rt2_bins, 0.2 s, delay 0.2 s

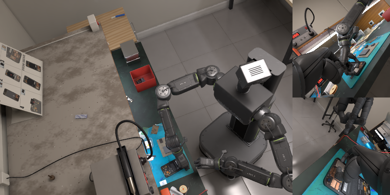R 511 26 10, 0 0 -100, 20 98 0, 9, tips 15 23 91, 15 52 92, 5 38 54, -8 35 48, -18 34 44. L 467 81 82, 42 -45 -79, -54 57 -62, 0, tips 18 -37 68, 15 -38 104, 5 -37 63, -8 -34 56, -19 -32 50. Base. Camera 790 431 1657, -20 -48 -85, -78 61 -16

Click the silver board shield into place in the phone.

0 128 128 128 128 128 128 222 128 125 129 128 132 129 128 128 128 128 128 128 128 128 128 128 128 128 128 128 128 255 128 128 128 128 128 128 128 128 128 128 128 128 128 128 128 128 128 128
